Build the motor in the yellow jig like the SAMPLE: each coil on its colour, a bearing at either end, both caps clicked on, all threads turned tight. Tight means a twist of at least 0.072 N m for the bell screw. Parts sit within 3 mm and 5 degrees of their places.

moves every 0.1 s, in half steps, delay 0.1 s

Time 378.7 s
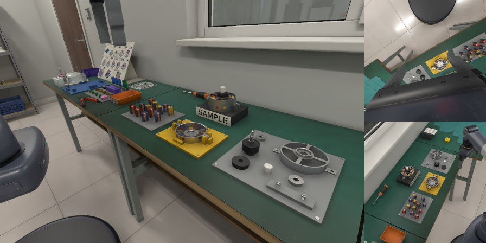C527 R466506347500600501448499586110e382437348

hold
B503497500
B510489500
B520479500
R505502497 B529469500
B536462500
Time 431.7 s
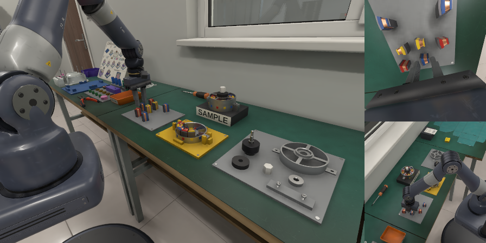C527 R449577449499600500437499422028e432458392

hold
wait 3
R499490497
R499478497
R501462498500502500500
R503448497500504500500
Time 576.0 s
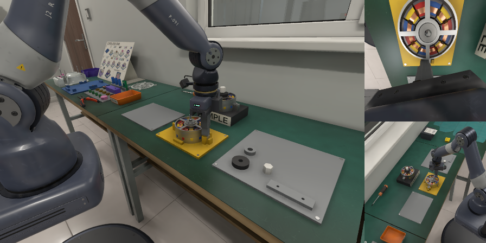C527 R514576376500600500559500581000e464452355

R498492499500518500500
R501492498500458500500
R504496495502410501500
R506498496502388501500
R506498496500384500500
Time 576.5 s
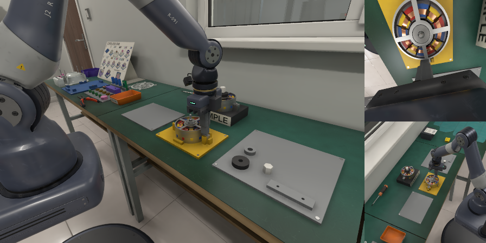C527 R514575376499600501548500588000e463452355

R507500498500386500500
R506500500500384500500
R506498502500384500500
R503498503500384500500
R503500503500384500500
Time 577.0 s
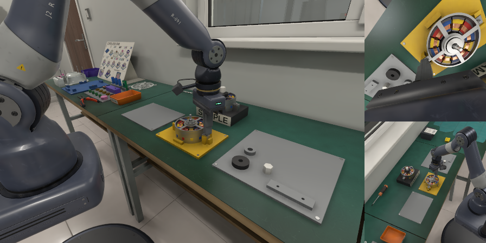C527 R516575376499600500454499589000e464452355

R503500505500384500500
R503500505501384498500
R501498504501384498500
R499498504500386500500
R498498506500384500500
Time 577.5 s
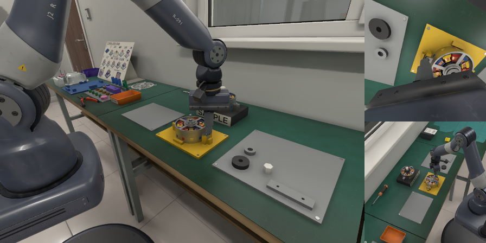C527 R516575377500600500400500491000e464453356

R496500505500384500500
R494500504500392500500
R496500501500434500500
R498498499500476500500
hold
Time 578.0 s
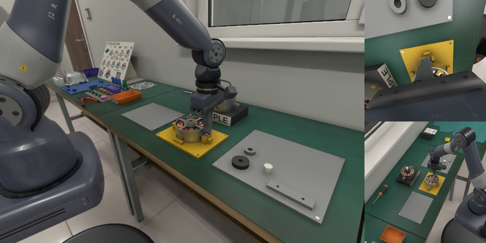C527 R516575378499600500440500420000e464453356

hold
R500506500
R500512500500508500500
R501510496500548500500
R502504494501590498500
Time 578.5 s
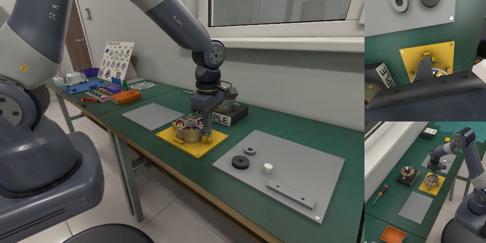C527 R516576378499600500439500421000e465453357

R503504492500612500500
R501504492500618500500
R501504492500618500500
R498504493500616500500
R496504492500618500500
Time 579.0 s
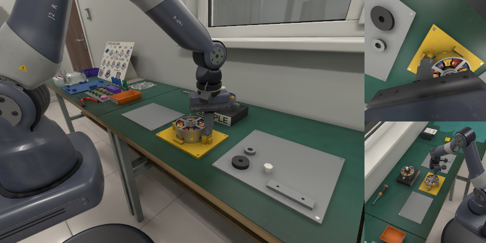C527 R516576377500600500401499517000e465453356

R496504492500616500500
R496504494500616500500
R493504496500618500500
R493504496500616500500
R492504497500616500500
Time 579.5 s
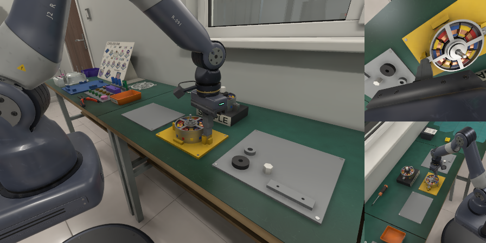C527 R515576376500600500458500591000e465453355

R492504499500616500500
R493504502500616500500
R493504502500616500500
R495504503500608500500
R497498501502570501500
